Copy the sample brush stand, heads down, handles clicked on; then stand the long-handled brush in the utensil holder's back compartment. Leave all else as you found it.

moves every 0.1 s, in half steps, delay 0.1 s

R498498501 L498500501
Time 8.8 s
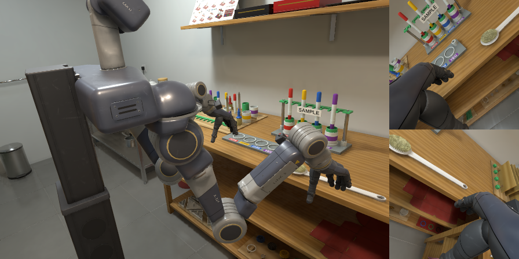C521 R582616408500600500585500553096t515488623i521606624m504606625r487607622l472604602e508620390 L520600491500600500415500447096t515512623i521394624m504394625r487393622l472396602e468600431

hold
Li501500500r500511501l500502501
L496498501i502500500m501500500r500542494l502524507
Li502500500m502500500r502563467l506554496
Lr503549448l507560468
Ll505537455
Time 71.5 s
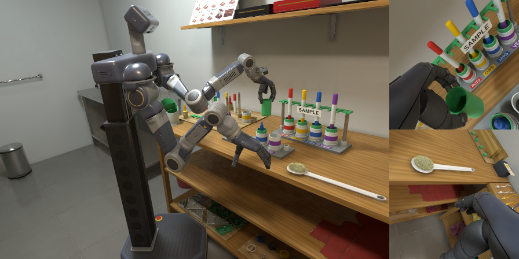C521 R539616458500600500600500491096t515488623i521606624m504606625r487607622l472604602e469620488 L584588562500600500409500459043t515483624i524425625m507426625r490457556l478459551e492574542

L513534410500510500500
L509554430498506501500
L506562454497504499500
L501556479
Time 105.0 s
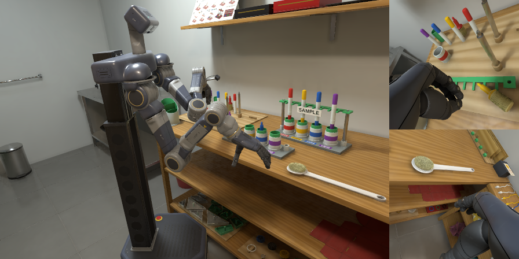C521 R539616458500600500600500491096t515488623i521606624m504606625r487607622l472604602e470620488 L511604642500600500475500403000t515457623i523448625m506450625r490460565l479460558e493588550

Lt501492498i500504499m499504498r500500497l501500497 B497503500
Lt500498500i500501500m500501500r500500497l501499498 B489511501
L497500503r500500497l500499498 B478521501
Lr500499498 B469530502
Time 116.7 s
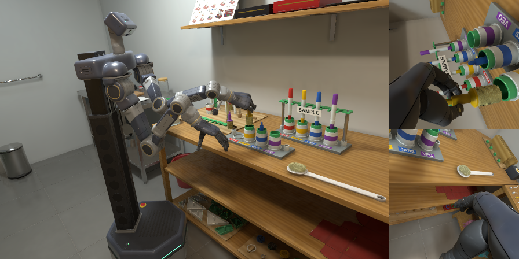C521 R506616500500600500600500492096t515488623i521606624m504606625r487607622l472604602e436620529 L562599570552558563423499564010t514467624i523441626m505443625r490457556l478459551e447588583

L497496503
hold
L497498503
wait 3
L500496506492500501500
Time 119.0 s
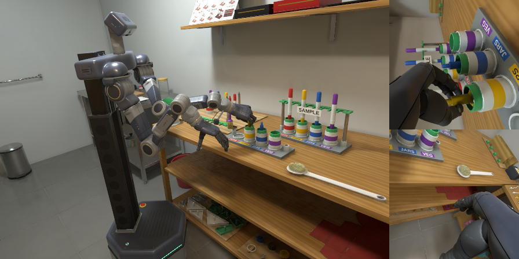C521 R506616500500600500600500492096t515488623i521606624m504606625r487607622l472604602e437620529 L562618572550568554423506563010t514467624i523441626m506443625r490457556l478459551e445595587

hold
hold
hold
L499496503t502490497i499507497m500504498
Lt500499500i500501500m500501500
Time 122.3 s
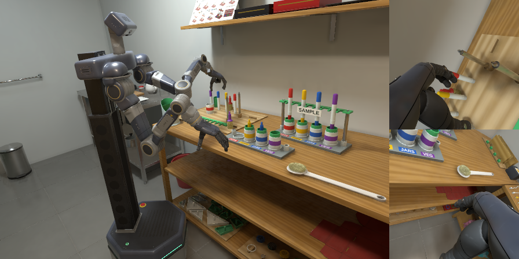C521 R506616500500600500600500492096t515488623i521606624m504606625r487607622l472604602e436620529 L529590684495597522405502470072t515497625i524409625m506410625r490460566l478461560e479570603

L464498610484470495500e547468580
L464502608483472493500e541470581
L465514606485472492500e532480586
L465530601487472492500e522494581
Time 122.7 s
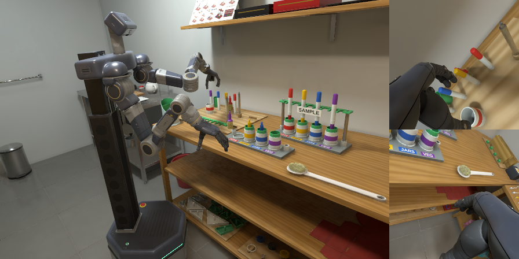C521 R506616500500600500600500492096t515488623i521606624m504606625r487607622l472604602e437620529 L522592707496600508414501449072t515497625i524409625m506410625r490460566l478461560e488564621

L470554583489476493500e510512564
L478576562492482494500e501528548
L488592533494488496500e493542523
L495594510497492497500e488546502
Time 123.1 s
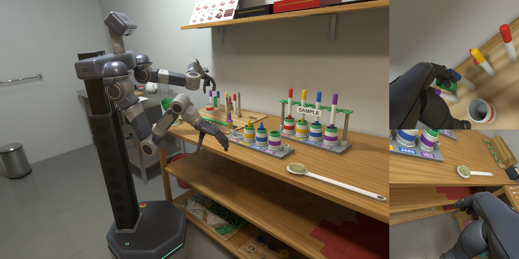C521 R506616500500600500600500492096t515488623i521606624m504606625r487607622l472604602e436620529 L517608721499600500422500437072t515497625i524409625m506410625r490460566l478461560e489568632

L497578499499494498500e487542492
L499554496e491528492
L497528499
L497508499
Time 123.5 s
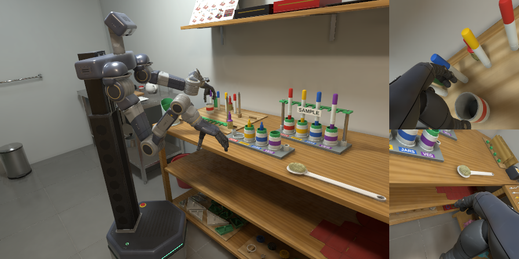C521 R506616500500600500600500492096t515488623i521606624m504606625r487607622l472604602e437620529 L517620721500600500424500435072t515497625i524409625m506410625r490460566l478461560e487575631

hold
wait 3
L499498498
L499498496
hold
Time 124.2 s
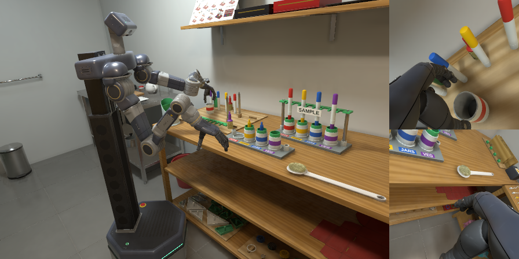C521 R507616500500600500600500492096t515488623i521606624m504606625r487607622l472604602e437620529 L518621721500600500424500435072t515497625i524409625m506410625r490460566l478461560e487575631

hold
hold
L496522499
L494544500
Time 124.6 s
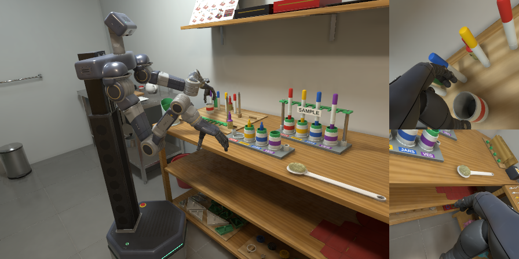C521 R506616500500600500600500492096t515488623i521606624m504606625r487607622l472604602e437620529 L517622721500600500424500435072t515497625i524409625m506410625r490460566l478461560e487576630

L494548500
L498536501
L499520498
L497506499
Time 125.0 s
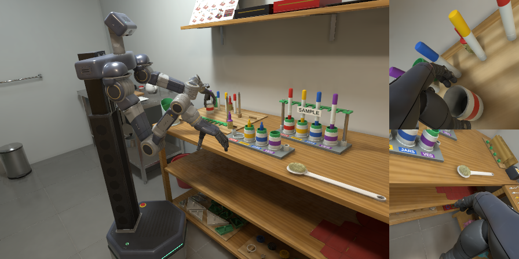C521 R507616500500600500600500492096t515488623i521606624m504606625r487607622l472604602e437620529 L517631721500600500424500436072t515497625i524409625m506410625r490460566l478461560e485580631

hold
hold
L498498501t500493500i500508500m501508500
Lt500490500i500512500m501512500
Lt500490500i500511500m500512500
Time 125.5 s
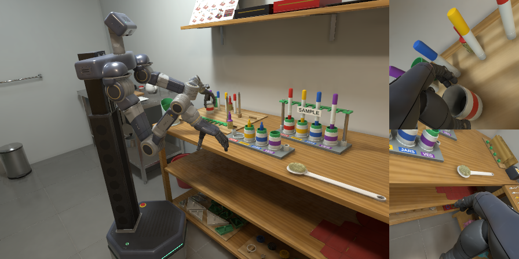C521 R506616500500600500600500492096t515488623i521606624m504606625r487607622l472604602e437620529 L517631721500600500424500435059t515491625i524417626m507417625r490460566l478461560e485581631

Lt500491500m500505500
Lt500501500i500500499m500501500
Lt500494499i500503499m500503499r500500499l501500499
Lt501488498i499506499m500507498r500500497l501500497
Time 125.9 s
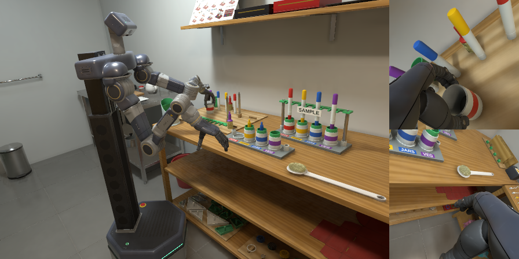C521 R506616500500600500600500492096t515488623i521606624m504606625r487607622l472604602e437620529 L517631721500600500424500435054t515489625i524420625m506421626r490460566l479461560e485581631

Lt501483498i499508500m500508498
L498488492r500500497l501500497
L497470478t501482498i499510499m500510498r500500497e503482478
L497460451500502500500r500500497l500500498e500480454
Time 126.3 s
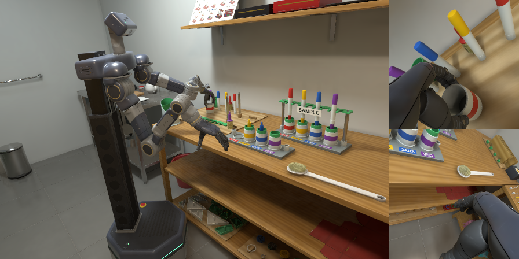C521 R507616500500600500600500492096t515488623i521606624m504606625r487607622l472604602e437620529 L517628719500600500424500435051t515488624i523421625m507421625r490460562l479461556e485579628

L493466418500506500500r500500497l500500498e487490427
L492474397500508500500r500500497l500500498e473502410
L492480391500510500500e465498406
L492484391498514501500r500499498l500499498
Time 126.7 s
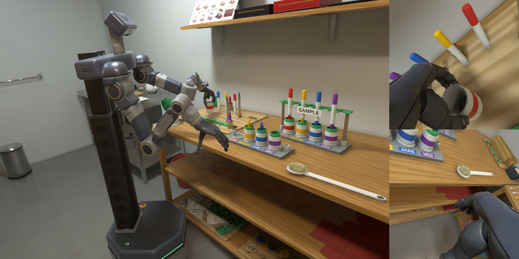C521 R506616500500600500600500492096t515488623i521606624m504606625r487607622l472604602e436620529 L516622698501600500420501440051t515488624i523422625m507422625r491460558l479461553e480578610

L492486391498518501500
L493486393501518502500e444500419
L497484392501518502500r499499499l500499499e441490422
L503484392498518501500e439488427
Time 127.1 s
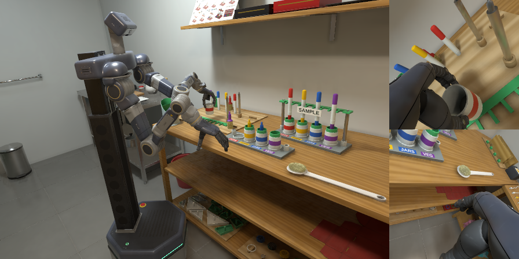C521 R506616500500600500600500492096t515488623i521606624m504606625r487607622l472604602e437620529 L514619674500600501413501451051t515488624i523422625m507422625r490459557l479459552e467577592

L507484393498518501500e437488436
L514484395498518501500t500482497r500498499l500499499e437486442
L521484395498518501500e438486451
L526484397500518500500e443486460
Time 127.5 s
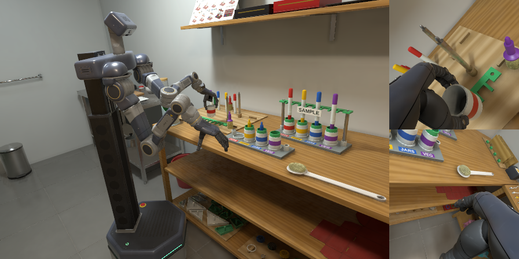C521 R506616500500600500600500492096t515488623i521606624m504606625r487607622l472604602e437619529 L517615651500600500407500463051t515488624i523422625m507422625r490457556l478458551e453575579

L530484398500518500500e452484469
L537484400498518501500e463484476
L542484402498518501500e474484483
L547484405500518500500e484486488
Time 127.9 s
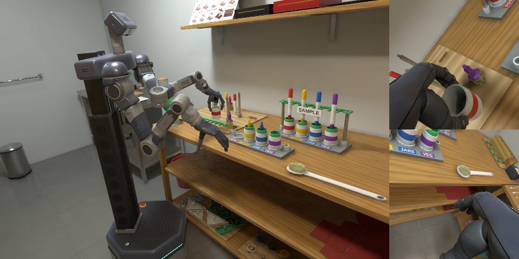C521 R506616500500600500600500492096t515488623i521606624m504606625r487607622l472604602e437620529 L525612628500600500403500476051t515488624i523422625m507422625r490457556l478458551e443572573

L552484408499518498500e494488494
L555486409497518499500e503486497
L557488408498518501500e511486501
L555498411500516500500e516488503
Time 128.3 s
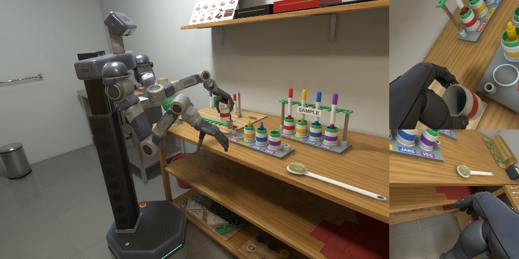C521 R506616500500600500600500492096t515488623i521606624m504606625r487607622l472604602e437620529 L537609607499600500401499490051t515488624i523422625m507422625r490457556l478458551e443569572

L556508413499514498500
L550526421499512498500
L542550434499508498500
L528560457497504499500
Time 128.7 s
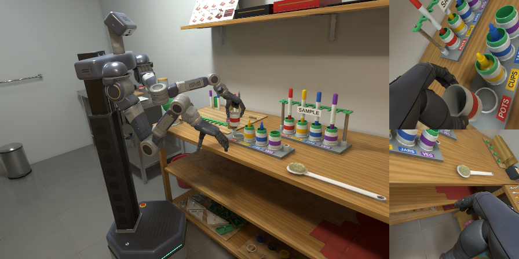C521 R506616500500600500600500492096t515488623i521606624m504606625r487607622l472604602e437620529 L548615589500600500400500499051t515488624i523422625m507422625r490457556l478458551e447570574

L511558482
L501540497499502498500e502514506
L497516503e501504502
L497502503
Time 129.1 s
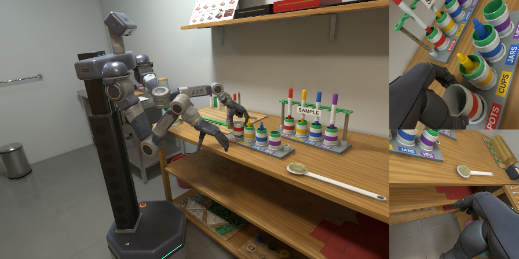C521 R506616500500600500600500492096t515488623i521606624m504606625r487607622l472604602e437620529 L550624586500600500400500500051t515488624i523422625m507422625r490457556l478458551e447574576

Lt502482498i500509499
hold
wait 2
L497498505
hold
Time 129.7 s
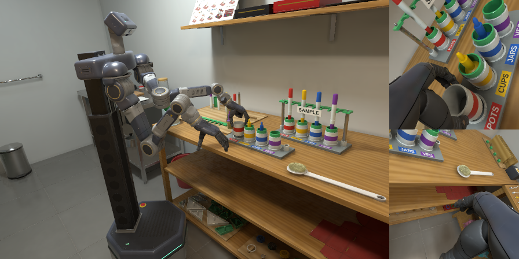C521 R506616500500600500600500492096t515488623i521606624m504606625r487607622l472604602e436620529 L550624586500600500400500500051t515488624i524422625m507422625r490457556l478458551e447574576

hold
hold
L499506504
L500514506499500498500
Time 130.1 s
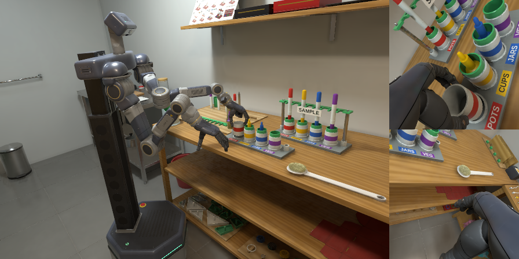C521 R506616500500600500600500492096t515488623i521606624m504606625r487607622l472604602e436620529 L550625587500600500400500500051t515488624i524422625m507422625r490457556l478458551e447574576

L497516505
L497514503
L498512501
L499510503
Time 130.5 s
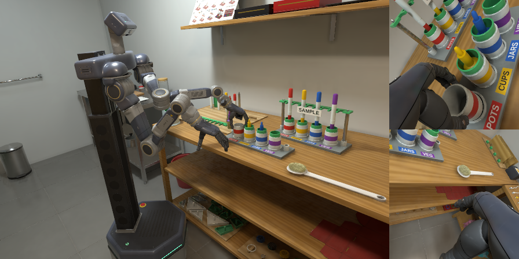C521 R506616500500600500600500492096t515488623i521606624m504606625r487607622l472604602e436620529 L550628587501600500400501500051t516488624i524422625m507422625r490457556l478458551e447576576

hold
L499500503
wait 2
Lt500491499i499505499m500505499
L498496501t501500500i500501500m500501500
Lt500501500i500498500m500499500
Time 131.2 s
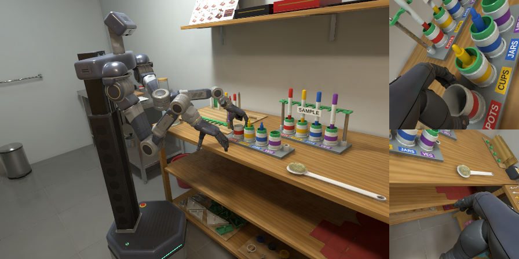C521 R506616500500600500600500492096t515488623i521606624m504606625r487607622l472604602e436620529 L550629587501600500400501500053t516489624i524422625m507422625r490457556l478458551e447577577

Lt500502500i500497500m500497500
L497496503t500503500i500496500m500496500
L497492503t500507500i500492500m500491500r500501502l500501501
L499472503t499506500i500491500m500491500r500503504l501503503
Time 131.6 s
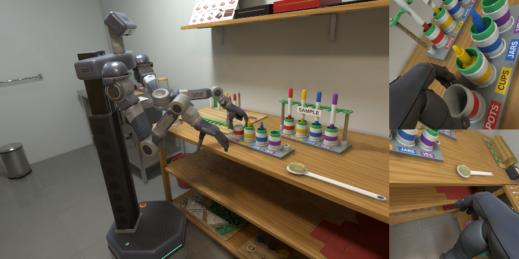C521 R506616500500600500600500492096t515488623i521606624m504606625r487607622l472604602e436620529 L550628587501600500400501500062t516494624i524416625m507417625r490457556l478458551e447576576

L499448503t499503500r500501505l500501504
L497422509499498498500r500501503l500501503e509458489
L495406523499496498500r500500502l501501505e511448488
L493412549498492501500r500500502
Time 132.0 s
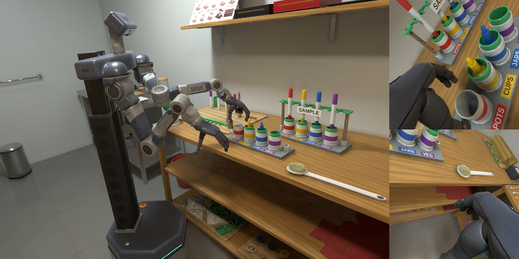C521 R506616500500600500600500492096t515488623i521606624m504606625r487607622l472604602e436620529 L550613589502600499400502499072t515497624i524410625m507410625r490459561l478461556e448569574

L491428576501490502500m499500500r500500502l501500504
L489450596501486502500r500500502l500500502
L486468605500482500500r500500502e526482510
L485482610500478500500r500500502e530484514
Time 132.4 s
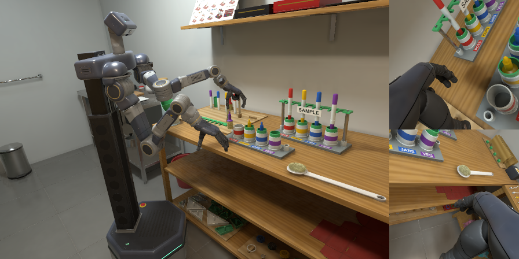C521 R507616500500600500600500492096t515488623i521606624m504606625r487607622l472604602e436620529 L548601608501600499401501488072t515497624i524410625m506410625r490459564l479461559e452563575

L485490610500476500500r500500502
L488496611500476500500
L488496611500476500500r500501501e541500529
L486496612500474500500e541496531
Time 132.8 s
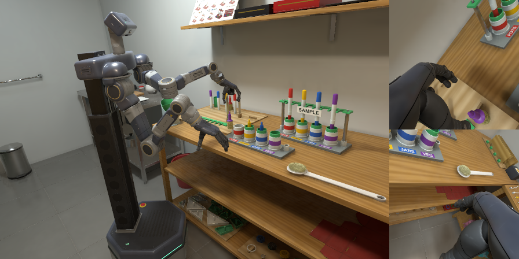C521 R506616500500600500600500492096t515488623i521606624m504606625r487607622l472604602e437620529 L546600632501600499405501470072t515497624i524410625m506410625r490459566l479461559e460562580

L485498610500474500500e543496535
L485498610500476500500e547496542
L486496612500476500500e549496547
L486498612501476502500e548496550
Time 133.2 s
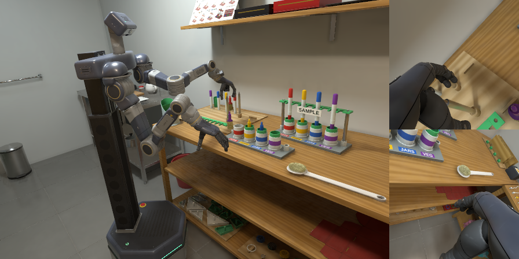C521 R506616500500600500600500492096t515488623i521606624m504606625r487607622l472604602e436620529 L543599657501600499412501453072t515497624i524410625m506410625r490460566l479461559e470561589

L487498609500476500500e544498553
L486498607500474500500e544496559
L485496610500474500500e541498560
L485496610502476499500e541494569
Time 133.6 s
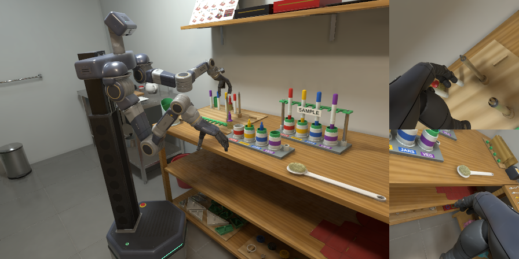C521 R506616500500600500600500492096t515488623i521606624m504606625r487607622l472604602e436620529 L541599681500600499423500437072t515497624i524410625m506410625r490460566l479461559e480560601

L487496609502476499500e538494572
L487498609500476500500e533498576
L485496610500476500500e527500577
L484496608500476500500e524496581
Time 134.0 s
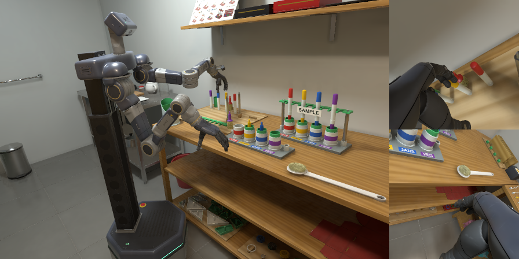C521 R507616500500600500600500492096t515488623i521606624m504606625r487607622l472604602e436619529 L539598705500600499435500424072t515497624i524410625m506410625r490460566l479461559e488559618

L484498608502474499500e521494584
L487496609502474499500
L486496607500476500500
L484502608500478500500
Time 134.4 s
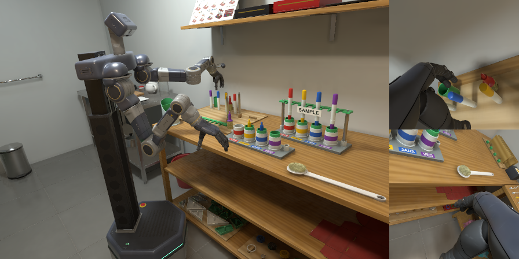C521 R507616500500600500600500492096t515488623i521606624m504606625r487607622l472604602e437620528 L536598729500600499451499413072t515497624i524410625m506410625r490460566l479461559e491558637

L484510608502478499500e494502599
L485522604502482499500e487504597
L487534597501486497500e480508595
L489558577500490500500
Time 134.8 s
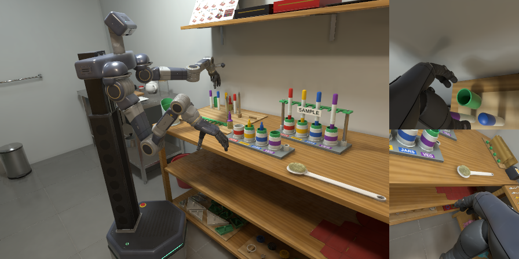C521 R506616500500600500600500492096t515488623i521606624m504606625r487607622l472604602e436620529 L534603752500600499464499407072t515497624i524410625m506410625r490460566l479461559e489559659

L494572552502494499500
L495568525
L497550505
L499526496
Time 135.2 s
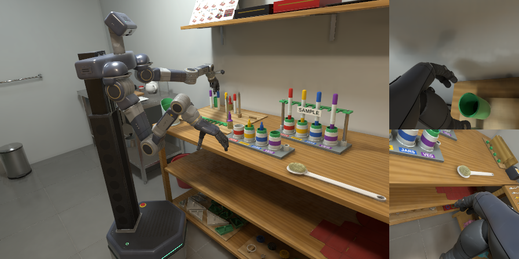C521 R507616500500600500600500492096t515488623i521606624m504606625r487607622l472604602e436620529 L533617760500600499466499406072t515497624i524410625m506410625r490460566l479461559e485565667

hold
hold
hold
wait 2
L499496496
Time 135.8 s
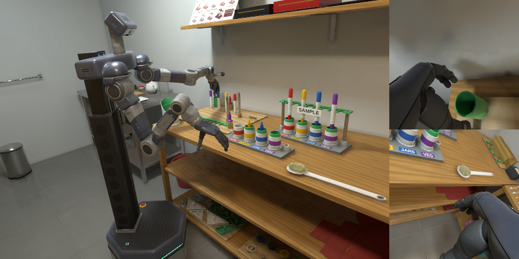C521 R507616500500600500600500492096t515488623i521606624m504606625r487607622l472604602e436620529 L533618760500600500466500406072t515497624i524410625m506410625r490460566l479461559e485566667

L498496494
hold
hold
hold
L497516499t500498500i499502500m500501500
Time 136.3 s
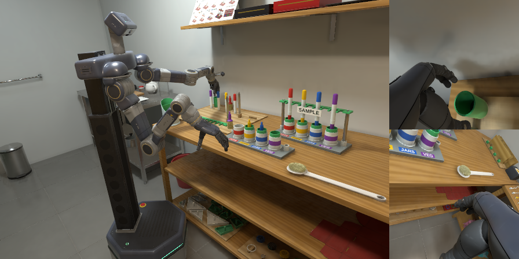C521 R507616500500600500600500492096t515488623i521606624m504606625r487607622l472604602e436620529 L533618759500600500466500406072t515497624i524410625m506410625r490460566l479461559e485566667

L500534500t500493501i499504501m500503500r500500499l500500499
L500538500t500497500i500503500r500499500l501500500
L497530499t500495500i500503500m500503500
L497514499t500501500i500501500m500501500r500500501l500500501
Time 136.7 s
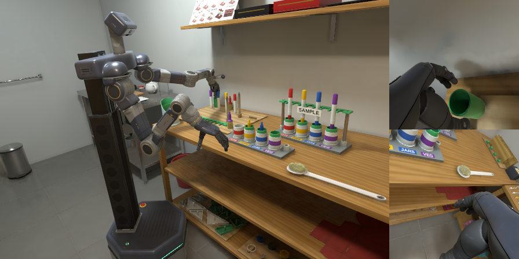C521 R507616500500600500600500492096t515488623i521606624m504606625r487607622l472604602e436620529 L534625759500600500466500406064t515492625i524413626m506413625r490460566l479461559e484570668

Lt500501500
hold
hold
Lt500497500i500503500m500504500
Lt500489500i500511500m500512500
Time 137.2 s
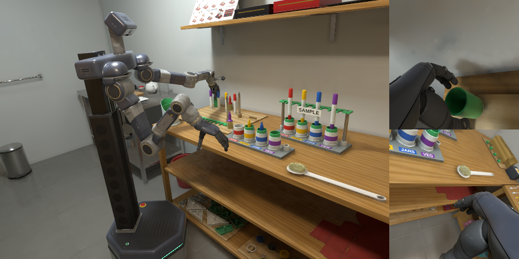C521 R506616500500600500600500492096t515488623i521606624m504606625r487607622l472604602e436620529 L534626759500600500466500406064t515493625i524414626m506414625r490460566l478461560e484570668

Lt500489500i500511500m500512500
Lt500489500i500512500m500511500
Lt500502500i500506500m501500500
Lt500497499i500502499m500502499r500500499l500500499
